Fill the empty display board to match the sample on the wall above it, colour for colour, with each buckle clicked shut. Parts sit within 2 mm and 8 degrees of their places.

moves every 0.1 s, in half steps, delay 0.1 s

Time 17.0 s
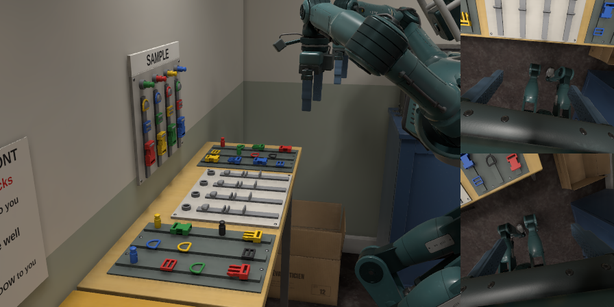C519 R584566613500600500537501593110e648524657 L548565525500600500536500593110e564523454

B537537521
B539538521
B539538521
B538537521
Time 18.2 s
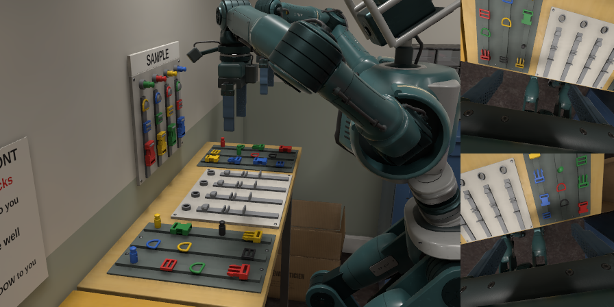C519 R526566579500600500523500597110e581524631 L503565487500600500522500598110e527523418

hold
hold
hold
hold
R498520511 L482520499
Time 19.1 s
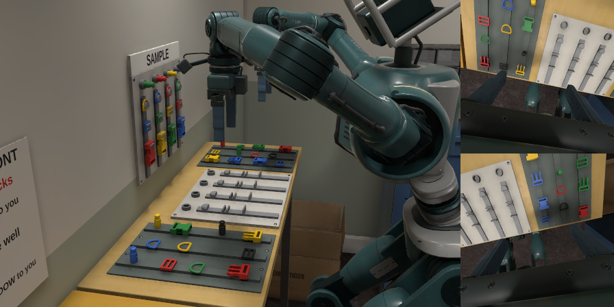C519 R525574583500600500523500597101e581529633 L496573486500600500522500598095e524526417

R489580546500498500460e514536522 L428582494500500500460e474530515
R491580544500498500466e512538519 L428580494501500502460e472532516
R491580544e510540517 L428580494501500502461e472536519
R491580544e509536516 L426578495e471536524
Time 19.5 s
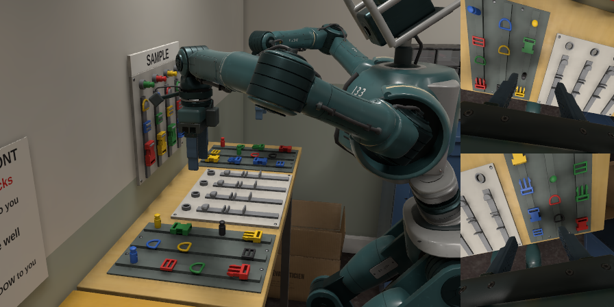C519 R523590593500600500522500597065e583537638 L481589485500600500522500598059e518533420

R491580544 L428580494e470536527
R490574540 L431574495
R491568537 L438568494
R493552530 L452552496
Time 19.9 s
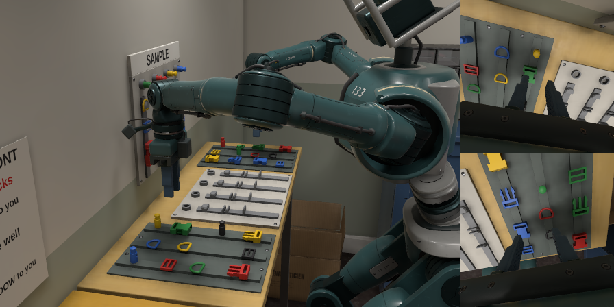C519 R521607602500600500522500598049e585544641 L466606484500600500522500598029e512541426

R496536521 L469536498
R499516508 L484516499
hold
hold
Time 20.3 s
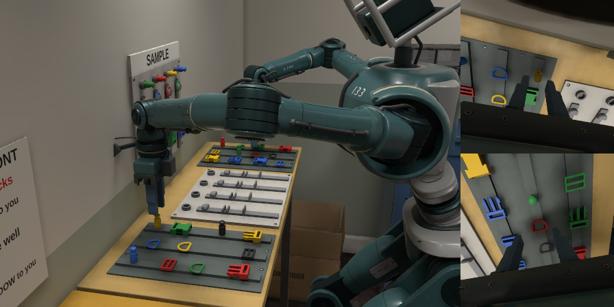C519 R520615607500600500522500598049e586548642 L459614483500600500522500598029e509546429

hold
hold
R500524503
R501546504
R501552504
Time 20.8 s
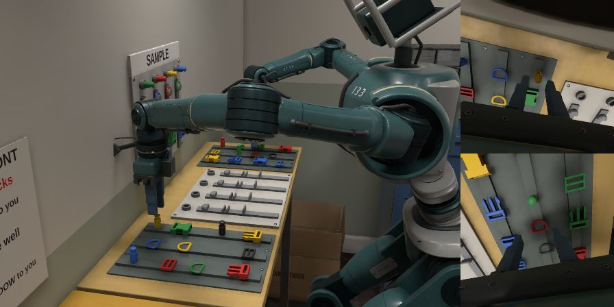C519 R520617607500600500522500598049e585548642 L458614483500600500522500598029e509546429

R500540503500502500500
R500526500
R500516500
hold
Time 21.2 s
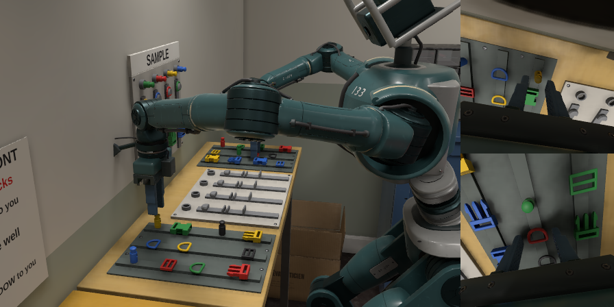C519 R520626607500600500523500597049e584551642 L458614483500600500522500598029e509546429

hold
R500500500500500500474
hold
hold
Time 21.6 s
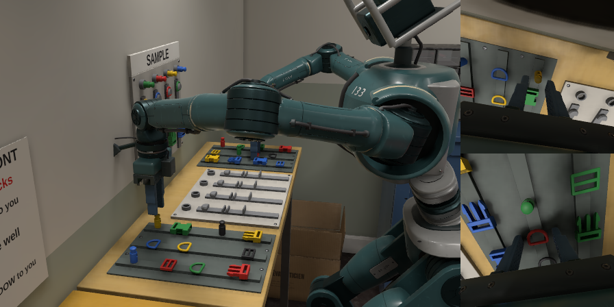C519 R520626607500600500523500597049e584552642 L458614483500600500522500598029e509546429

hold
hold
hold
R500496500
R500472500e504488499
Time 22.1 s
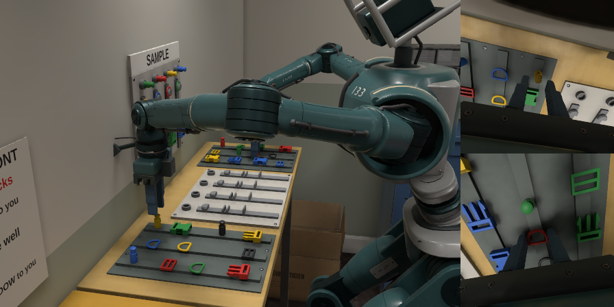C519 R520626607500600500523500597034e584552642 L458614483500600500522500598029e509546429

R499448496e506480498
R490444477e488474491
R479456453e464472482
R466474425e437470470
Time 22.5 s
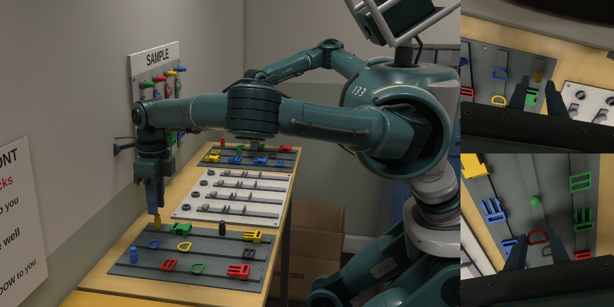C519 R519617604500600500523500597034e584548642 L459614483500600500522500598029e509546429

R459488403e417472457
R455498394e409478449
R454500392e410482440
R455500394e415484434
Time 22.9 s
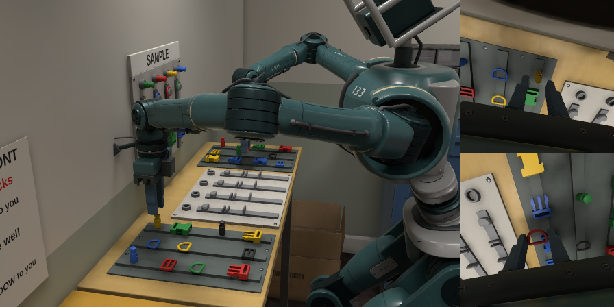C519 R510614584501600500523499597034e568542633 L458614483500600500522500598029e509546429

R455500394
R453500395
R453504395
R458516404
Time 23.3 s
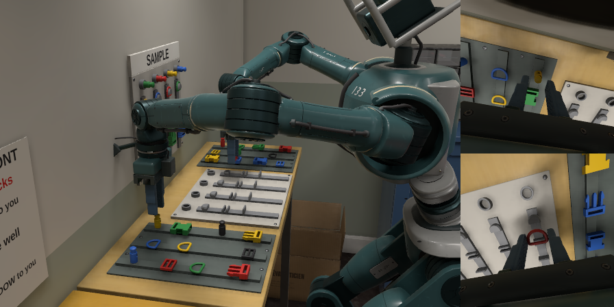C519 R500615562500600500523500597034e550540618 L458614483500600500522500598029e509546429

R465530417
R475534441
R482528463e477510462
R491516484
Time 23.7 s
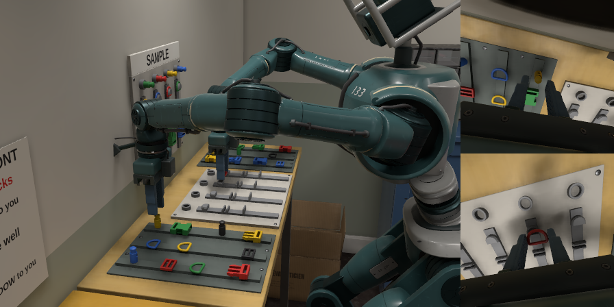C519 R494620546500600500523500597034e539544604 L458614483500600500522500598029e509546429

hold
hold
hold
hold
R501506502502498499500 L500518503
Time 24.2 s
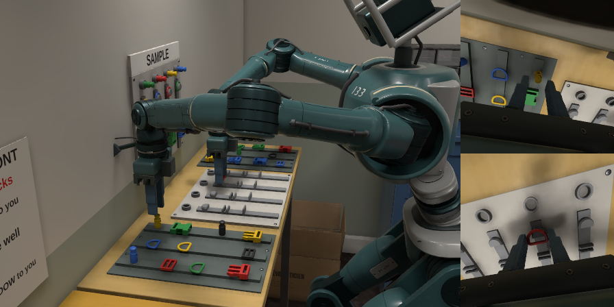C519 R493621545500600500523500597034e538544602 L458614483500600500522500598029e509546429

R502512503 L501534504
R501514502500498500500 L500538503
R501514502 L501528502
R500512500 L501518502
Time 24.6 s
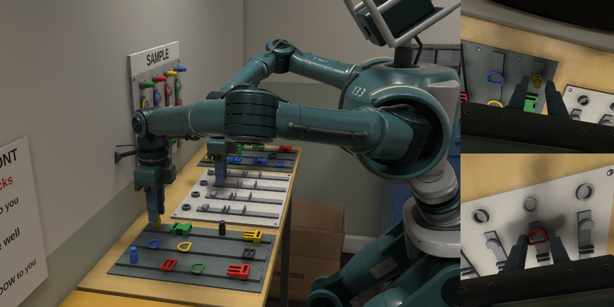C519 R493623546500600500522500598034e537545602 L458619484500600500522500598029e508548430

R500512500 L500510500
R500508500
L500502500
R500502500500500500513 L500502500500500500477
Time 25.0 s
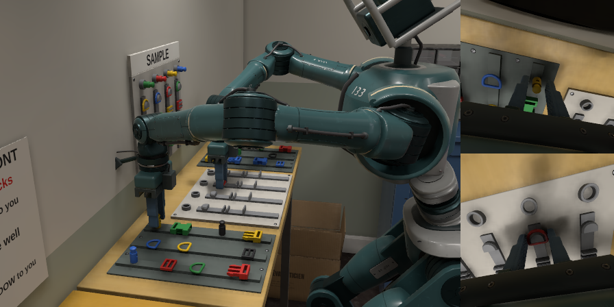C519 R493626546500600500522500598034e537546602 L458621484500600500522500598029e508549430

hold
L500500500
hold
hold
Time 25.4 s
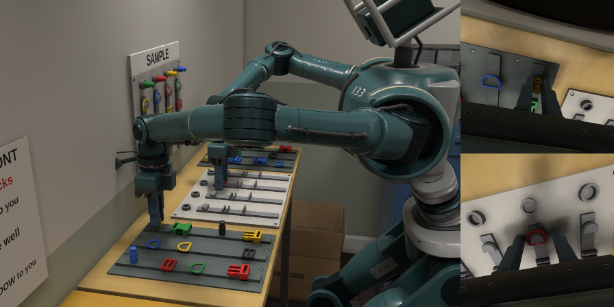C519 R493626546500600500522500598047e537546602 L458622484500600500522500598014e508549430

hold
R500494500 L500496500
R500472500 L500472500
R501450504 L501450504
R504448522 L509446526
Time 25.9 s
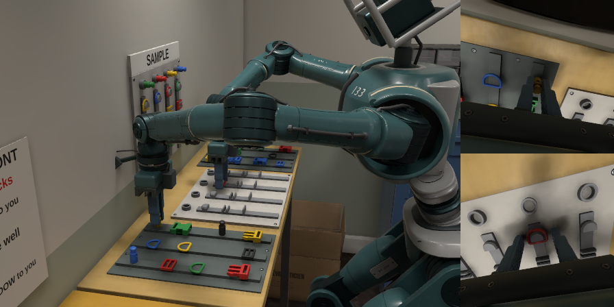C519 R493624546500600500522500598047e537545602 L458620484500600500522500598014e508549430

R509460546500500500482 L519460551e496472531
R515476576 L529476581
R519488598 L536490601
R521496607e557498572 L538498609
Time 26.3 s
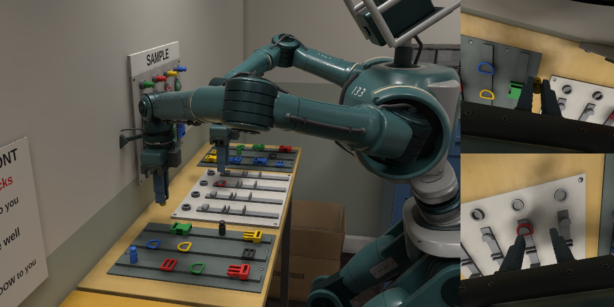C519 R495615555500600500522500598038e543541610 L462611493500600500522500598014e507543435

R522498609e562498569 L539500611
R522500609 L539500611
R522500609 L540500613
R522500609 L539500611
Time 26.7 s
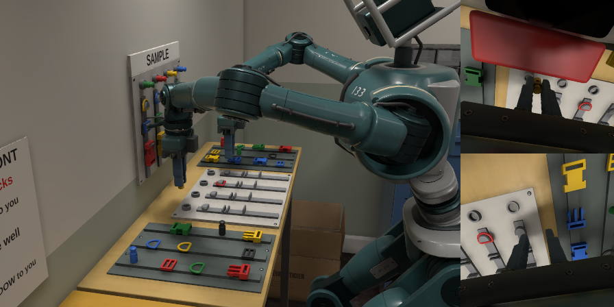C519 R500614577500600500522500598029e556542624 L470611516500600500522500598014e505543452

R521498607 L539504608e505500594
R519500601 L535518596
R517500592500502500500 L529532586
R513500570e537504519 L520536560
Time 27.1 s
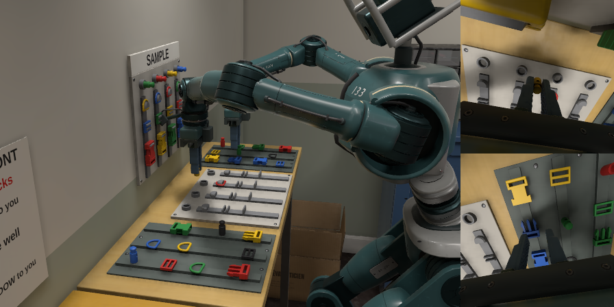C519 R504614600500600500522500598029e569545635 L478612539500600500522500598014e505544471

R509500548 L513530538
R504498522 L506518515
R503500508502500499500
hold
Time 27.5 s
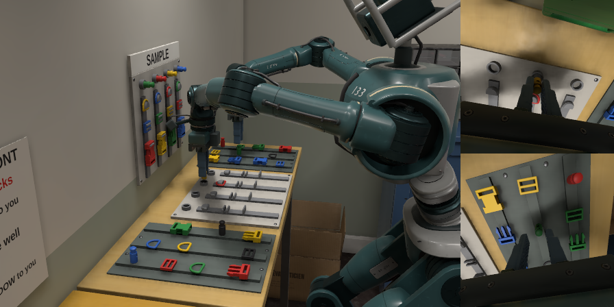C519 R507614611500600500522500597029e576546638 L481618548500600500522500598014e506548479

hold
R500518500 L497506500499490498500
R501536502 L497512500499480498500
R501540502 L497516500
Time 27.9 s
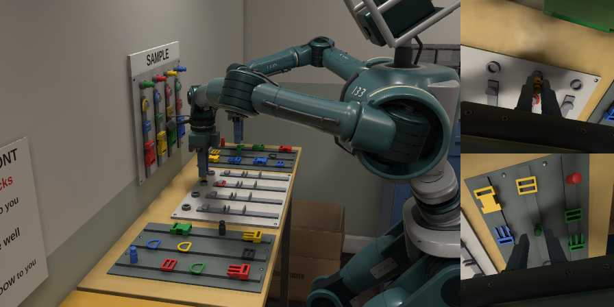C519 R507615611500600500522500597029e575546638 L481618548500600500519500598014e506548479

R501530502 L498514501500494500500
R500518500 L500512500
R500512500 L500512500
L500508500
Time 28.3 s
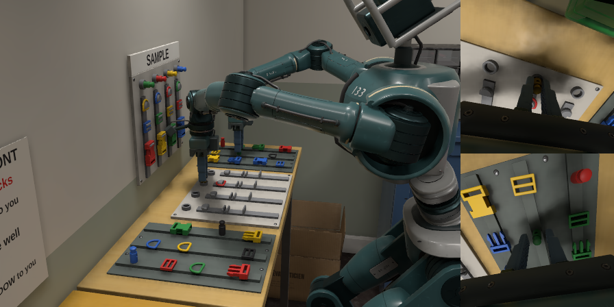C519 R507622611500600500522500597029e575549638 L481622548500600499512500599014e506550480

hold
R500500500500500500477 L500500500500500500513
hold
hold
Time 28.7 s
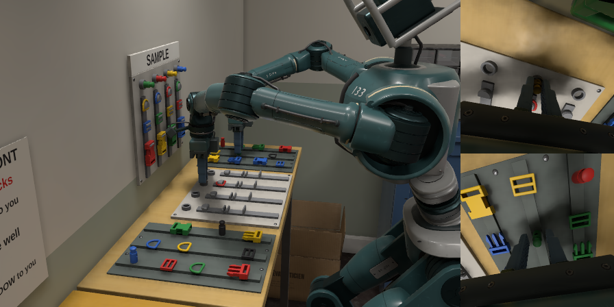C519 R507623611500600500522500597028e574549638 L481623548500600500512500599015e506550480

hold
hold
hold
R500496500 L500496500
R500472500 L500474500
